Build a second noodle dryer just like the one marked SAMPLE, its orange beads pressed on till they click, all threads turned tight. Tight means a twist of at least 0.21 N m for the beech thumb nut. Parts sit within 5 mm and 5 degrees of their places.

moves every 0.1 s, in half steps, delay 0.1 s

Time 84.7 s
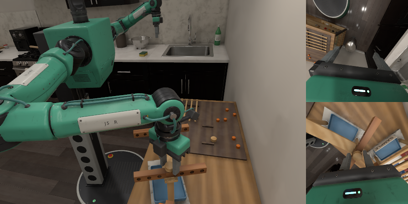C530 R504613344499600499570499429039e412552329 L504567611500600500508500600110e431553653

R497498500500450500500
R497498500500406500500
R497498500499382499500
R496498502499378499500
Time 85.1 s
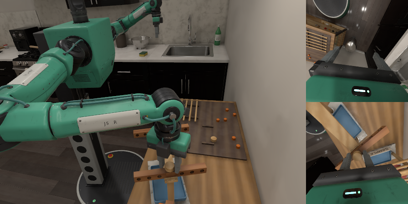C530 R503613344500600499597499477039e412552329 L504567610500600500508500600110e431553653

R497498500497376500500
R497498500499376501500
R497498500499378501500
R496498499499378501500
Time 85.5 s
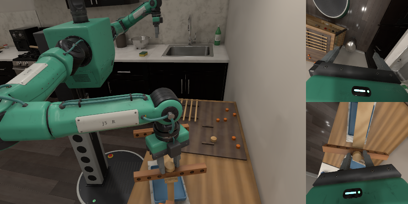C530 R503613344501600499585500553039e411552329 L504567610500600500508500600110e431553653

R496498499500378500500
R497498497500376500500
R499498499499376499500
R499500499497378500500
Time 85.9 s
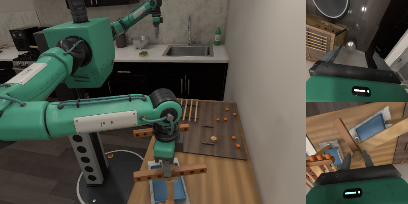C530 R503613344502600500501500600039e411551329 L504567610500600500508500600110e431553653

R497498500497378500500
R499498501499378501500
R499498499500376500500
R499500499500376500500
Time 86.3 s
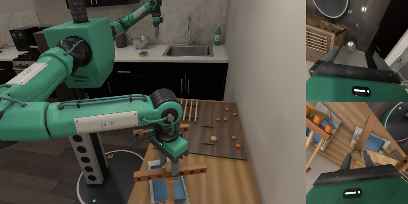C530 R503613344501600501430500572039e411551329 L504567610500600500508500600110e431553653

R499498499499376499500
R499498501497378500500
R499498501497378500500
R500498500499376499500
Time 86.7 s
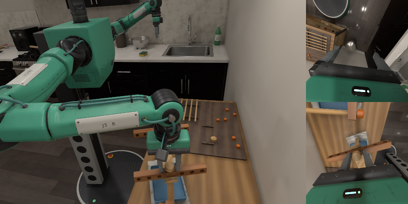C530 R503613344499600501402500479039e412552329 L504567610500600500508500600110e431553653

R500498500500376500500
R499498501499378501500
R499500501497378500500e506498500 Le501496501
R499498501499386499461
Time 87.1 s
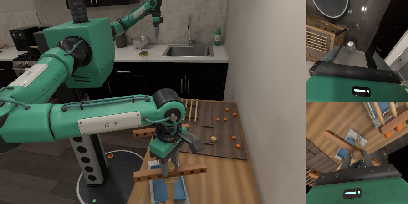C530 R504613344499600500455499410039e413553329 L504567610500600500508500600110e431553653

R497496500500426500500
hold
R497500500500496500500
hold
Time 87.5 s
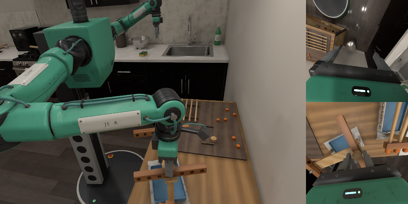C530 R504613344499600499487499401039e413552329 L504567610500600500508500600110e431553653

hold
hold
hold
R499498501500508500500
R497498500500546500500
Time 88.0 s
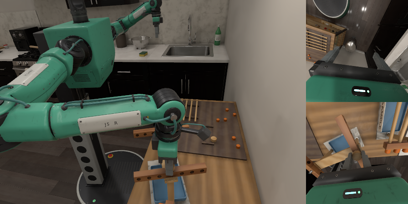C530 R504613344499600499486499401028e413552329 L504567610500600500508500600110e431553653

R497498500501588499500
R497498500501610499500
R497498500501614499500
R497498500501614499500
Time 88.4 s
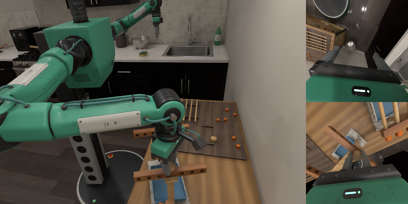C530 R504613344499600500439499421028e412552329 L504567611500600500508500600110e431553653

R497498500501614499500
R497498500503614497500
R496498499503616497500
R496498499501616499500
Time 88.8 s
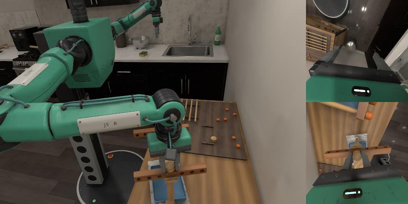C530 R504613344499600500400499492028e412552329 L504567610500600500508500600110e430553653

R494498500501616499500
R494498500501614499500
R494498500500614500500
R494498500500614500500
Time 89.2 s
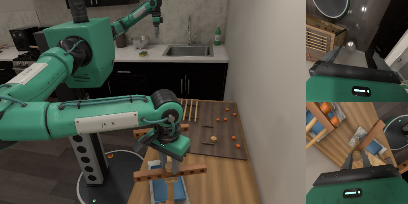C530 R504613344501600501428500569028e411551329 L504567610500600500508500600110e430553653

R494498500501614501500
R493498502503614500500
R495498503503614500500
R495498503503614500500
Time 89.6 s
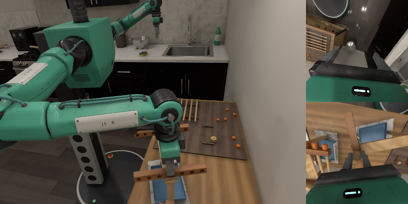C530 R504613344502600499513501599028e411551329 L504567610500600500508500600110e430553653

R495498503503614500500
R495498503503616500500
R496498504503614500500
R496498504501614499500
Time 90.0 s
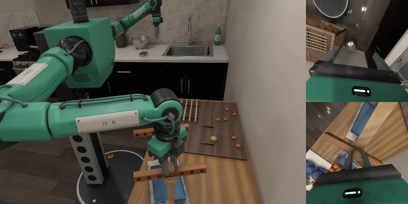C530 R503613344501600498582501557028e412552329 L504567610500600500508500600110e431553653

R496498504501612499500
R497498503503598497500
R497498503501584499500
R497498500500576500500
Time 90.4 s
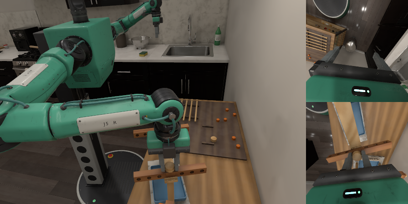C530 R504613344501600498599499487030e412553329 L504567610500600500508500600110e430553653

R496498499500574500500e506498500 Le503496503
R496498499501572499500
R496498499501568499500
R496498499500544500500
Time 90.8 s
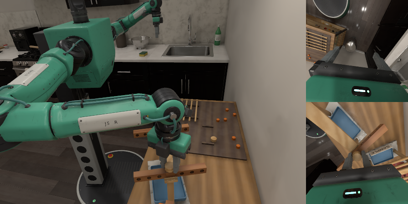C530 R504613344500600499579499439029e412552329 L504567610500600500508500600110e431553653

R496498502500518500500
hold
hold
R496498502500500500511
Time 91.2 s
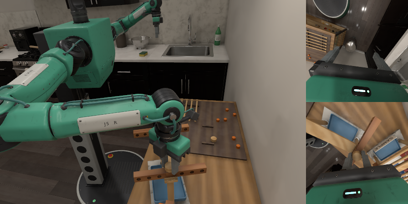C530 R504613344500600499570499429029e412552329 L504567610500600500508500600110e431553653

hold
hold
hold
R500498500
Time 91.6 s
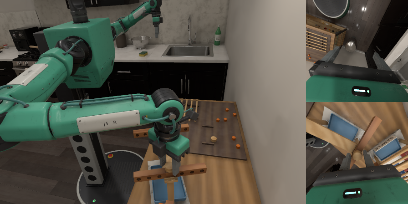C530 R503613344500600499570499429040e412552329 L503567610501600500508500600110e431553653

R499486501
R499474501500498500500
R499478501
hold
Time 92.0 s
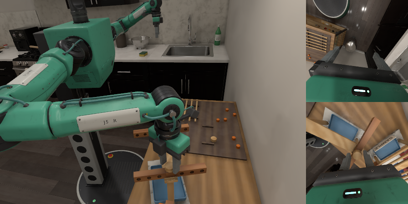C530 R504611344500600499570499429040e412552329 L504567610500600500508500600110e431553653

hold
hold
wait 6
R499496501
hold
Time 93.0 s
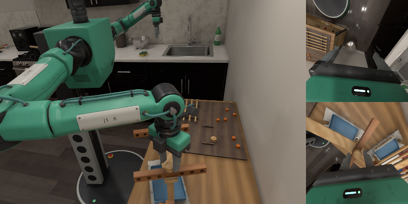C530 R504610344500600499571499429040e412552329 L504567610500600500508500600110e431553653

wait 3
R499498499
hold
hold
R497498500e503496497
hold
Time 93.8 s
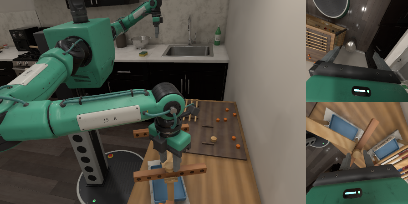C530 R504610344499600499571500429040e413552329 L504567610500600500508500600110e431553653

hold
R497498500
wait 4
R499498499497500500500
hold
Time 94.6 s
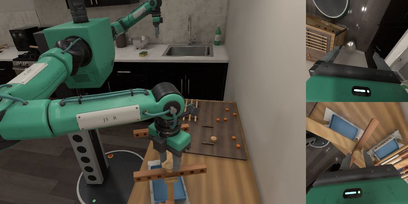C530 R504609344500600498571499429040e413551329 L504567610500600500508500600110e431553653

R497496500500500500500
hold
hold
hold
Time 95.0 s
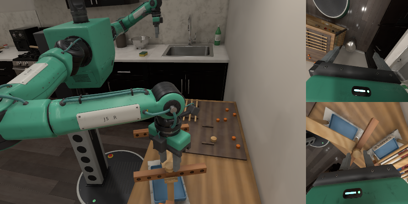C530 R504609344499600498571499429040e413551329 L504567610500600500508500600110e431553653

hold
R505484510500486500500
R513472522500470500500
R523480537500452500500
R531498549499438501500
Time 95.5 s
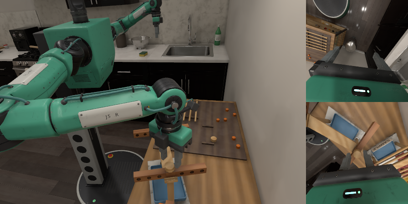C530 R506606347500600498580499440040e416553329 L503567610500600500508500600110e431553653

R539514556500428503500
R540526557501422501500
R540534557501420501500
R537534557500422500500
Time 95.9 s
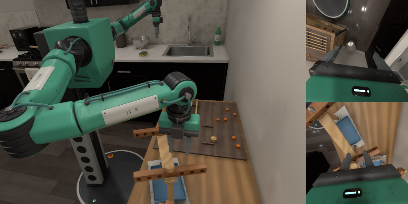C530 R514610358499600498599501490040e428561331 L504567610500600500508500600110e431553653

R539532559500422500500
R540534560500420500500e559530521
R539534559500422500500
R539534559500422500500
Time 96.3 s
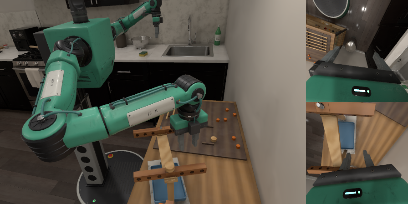C530 R522616369499600498592501539040e437566334 L503567610500600500508500600110e431553653

R539534559500420500500
R539534559500420500500
R539534559500420500500
R539534559500422500500
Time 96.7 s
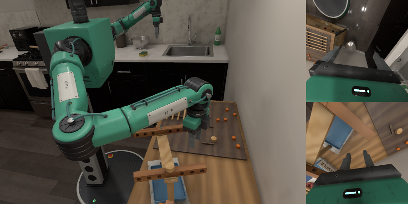C530 R532625383500600499549501587040e451574342 L504567611500600500508500600110e431553653

R540534557500422500500
R537534557500422500500e555516538
R537532557500420500500e556510539
R539532559500420500500
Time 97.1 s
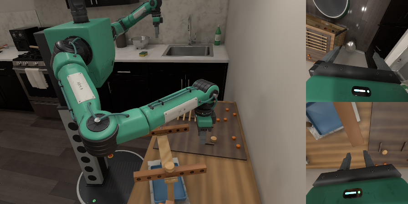C530 R540631393499600499501501600040e460577347 L504567611500600500508500600110e431553653

R539534559500420500500
R537536557500420500500
R537536557500422500500
R537538557500422500500
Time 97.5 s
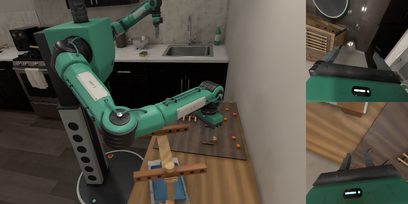C530 R549640407499600499440500580040e473581359 L504567611500600500508500600110e431553653

R539542556500422500500
R540544557500420500500
R537544554500424500500
R533540551501432499500e540506554
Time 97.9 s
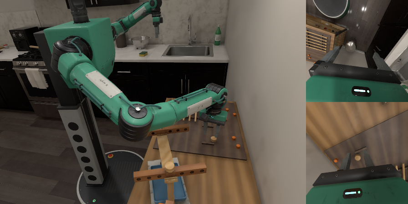C530 R558649419499600499406499534040e483584371 L504567611500600500508500600110e430553653

R525530538501446499500
R517520526500462500500
R508510512500480500500
hold
